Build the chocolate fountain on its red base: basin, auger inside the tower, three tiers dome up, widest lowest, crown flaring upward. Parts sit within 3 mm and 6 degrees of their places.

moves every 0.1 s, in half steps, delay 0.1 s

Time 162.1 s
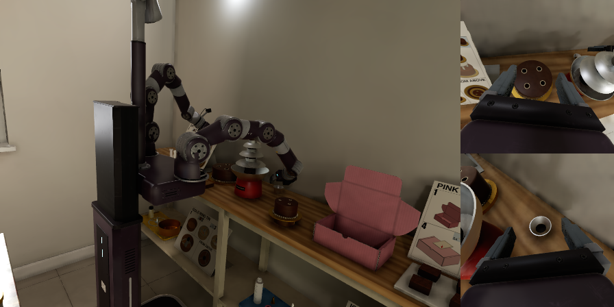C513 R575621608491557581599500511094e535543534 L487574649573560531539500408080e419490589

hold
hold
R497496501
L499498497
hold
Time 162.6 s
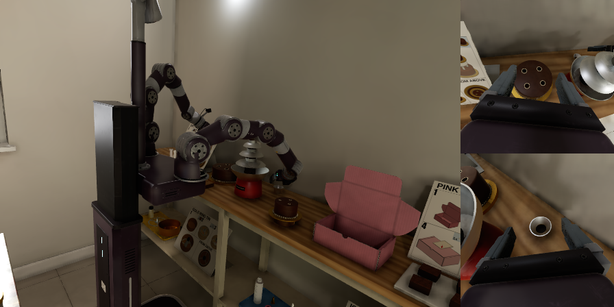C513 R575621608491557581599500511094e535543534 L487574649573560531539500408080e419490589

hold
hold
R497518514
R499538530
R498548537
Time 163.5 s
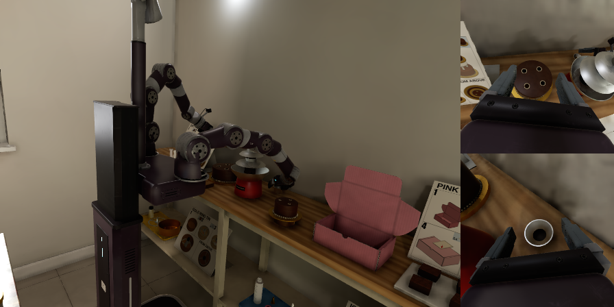C513 R575632617490557581599500511094e534557539 L487574649573560531539500408080e419490589

hold
hold
hold
R498498499500500500460
R498498499500500500460
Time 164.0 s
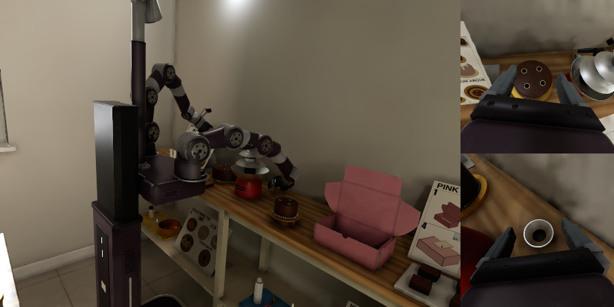C513 R575632617491557581599500511085e534557539 L487574649573560531539500408080e419490589

R496498498500498500460
R496498498500500500460
R499498497500500500490
R499498497500500500490
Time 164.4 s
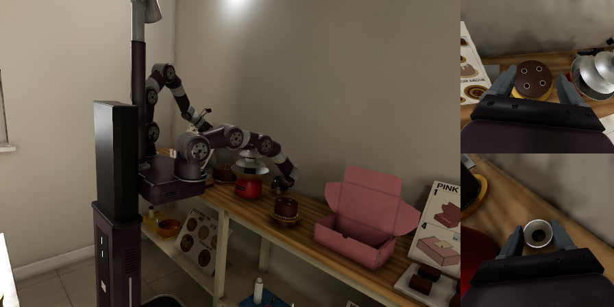C513 R575632617491557581599500511056e534557539 L487574649573560531539500408080e419490589

R498498499500500500490
R498498499
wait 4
R512484497500502500500
R522466495500504500500
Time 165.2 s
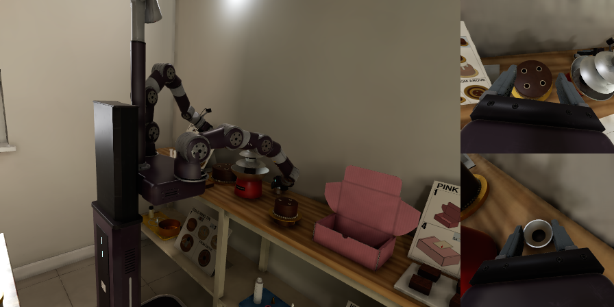C513 R576631617491557581599500511056e535557538 L487574649573560531539500408080e419490589

R523436493500508500500
R512412493500512500500
R496394494500512500500
R486386497500510500500
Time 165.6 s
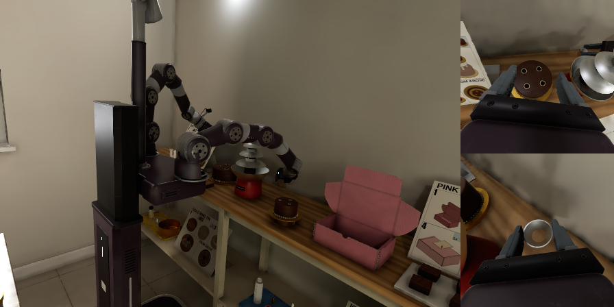C513 R579615616497557582600500503056e533541537 L487574649573560531539500408080e419490589

R481386498500508500500
R480384499500508500500
R479386498500508500500
R479384498500508500500
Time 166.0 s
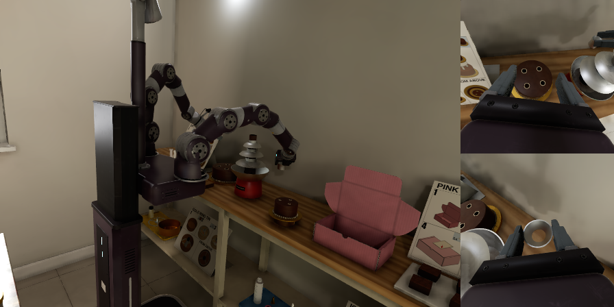C513 R576592615503557582600500496056e526521534 L487574649573560531539500408080e419490589

R477384498499508502500
R475386497499508502500
R473388496500508500500
R470388494500508500500
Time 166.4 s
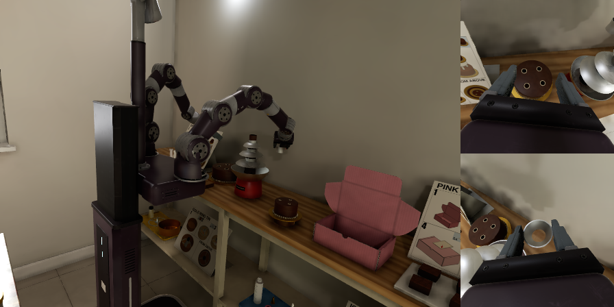C513 R571568615509557582599500490056e516505530 L487574649573560531539500408080e419490589

R461390492500506500500
R454394489500504500500
R441402485
R428416478
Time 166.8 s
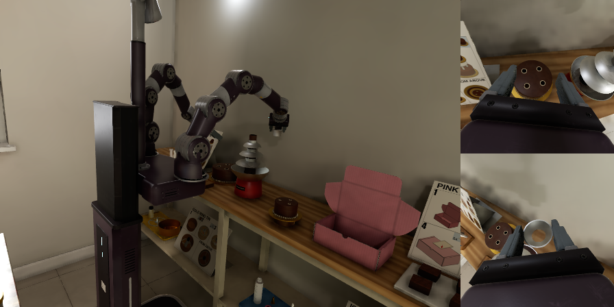C513 R562547613512557581599500486056e504493524 L487574649573560531539500408080e419490590

R412448471
R401482465
R399512464499496502500
R408528466
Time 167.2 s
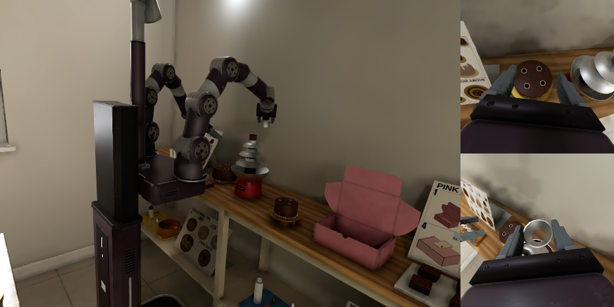C513 R543542607512557582599499486056e489484515 L487574649573560531539500408080e419490590

R431534473
R456530481
R478520489497498501500
R491510496
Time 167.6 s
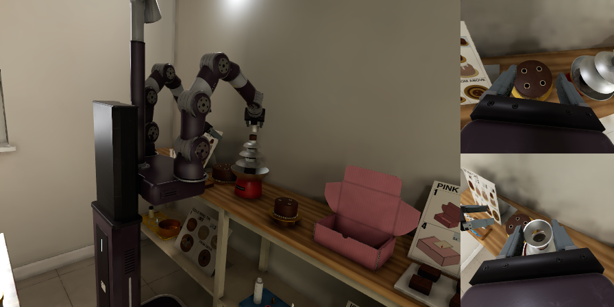C513 R533547603510557581599500487056e484483511 L487574649573560531539500408080e419490590

hold
hold
hold
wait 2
R498502499
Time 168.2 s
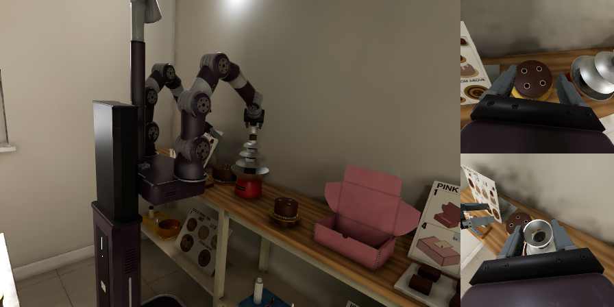C513 R533548603510558581599500488056e484483512 L487574649573560531539500408080e419490590

R498506499
R499508497
R499508497
R501510498
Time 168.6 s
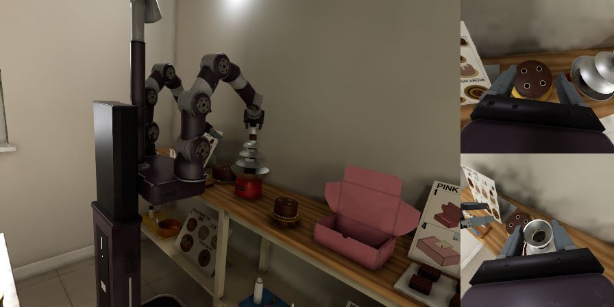C513 R533550604510558581599500488056e485484512 L487574649573560531539500408080e419490590

R501510498
R499510497
R498510499
R498510499
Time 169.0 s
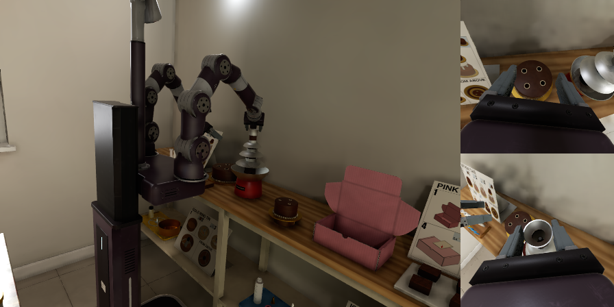C513 R533552604510558581599500488056e486485513 L487574649573560531539500408080e419490590

R499510497
R499508497
R499508497
R499506497
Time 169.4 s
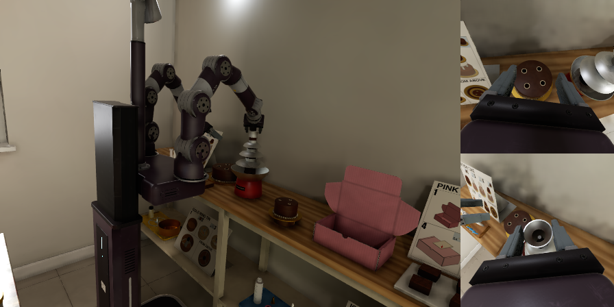C513 R533555604510558581599500488056e486485514 L487574649573560531539500408080e419490590

hold
hold
R499500497500500500536
hold
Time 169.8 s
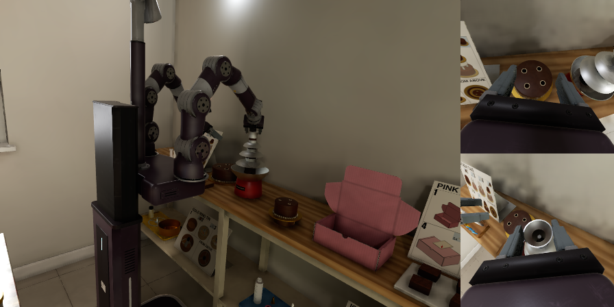C513 R533555604510558581599500488056e486486514 L487574649573560531539500408080e419490590

hold
hold
R496498498
hold
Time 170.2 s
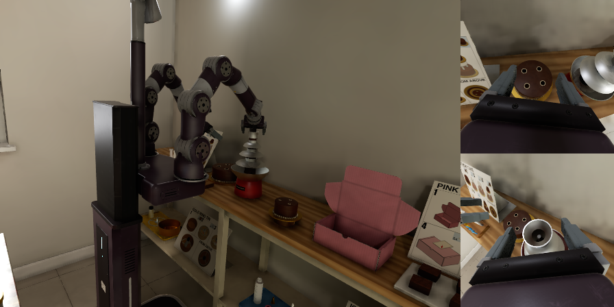C513 R533555604510558581599500488092e486486514 L487574649573560531539500408080e419490590

hold
hold
R499486475
R497474447
R491468422
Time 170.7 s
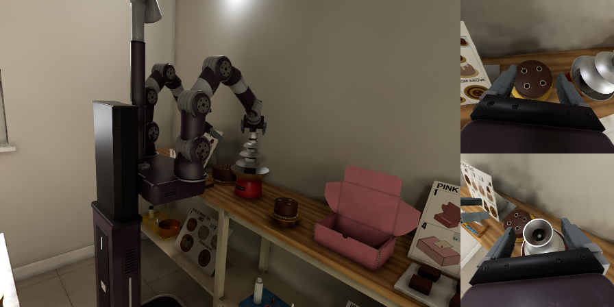C513 R533554601510557581599500488092e484484510 L487574649573560531539500408080e419490590

R489468412e463474449 Le500502500
R489468412
R492474420
R494484439
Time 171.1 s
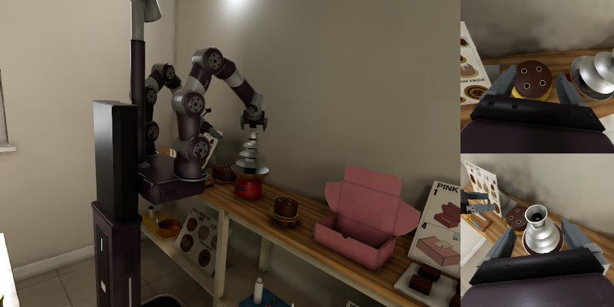C513 R531547584510557582599500488092e475480500 L487574649574560531539500408080e419490590

R495488460
R497494479
hold
hold
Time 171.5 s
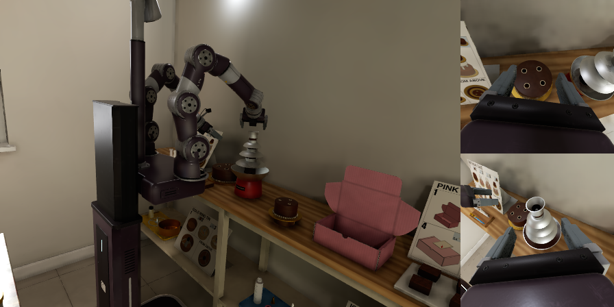C513 R530545576510557581599500488092e472479497 L487574649573560531539500408080e419490590

hold
R498498499
hold
hold
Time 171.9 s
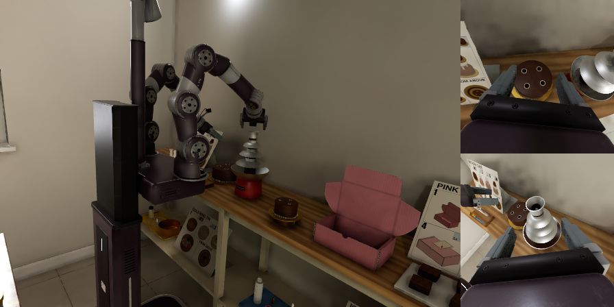C513 R530545577510557581599500488092e472479497 L487574649573560531539500408080e419490590

hold
hold
hold
hold
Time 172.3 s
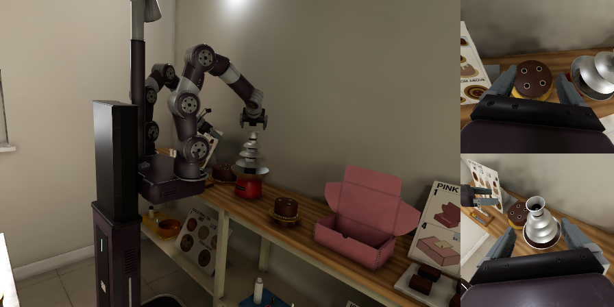C513 R530545577510557581599500488092e472479497 L487574649573560531539500408080e419490590

done
